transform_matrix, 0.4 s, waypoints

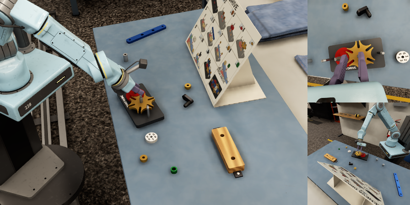R 599 115 95, 32 54 -78, 86 -51 0, 27. Camera 1344 -786 1064, -46 60 -66, 83 56 -7
matrix: 0.398 0.858 0.324 0.599 0.666 -0.514 0.541 0.115 0.631 0.000 -0.776 0.095; gripper: 0.027

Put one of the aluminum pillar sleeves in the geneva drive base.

matrix: 0.454 0.858 0.240 0.547 0.756 -0.513 0.406 0.151 0.472 -0.003 -0.882 0.116
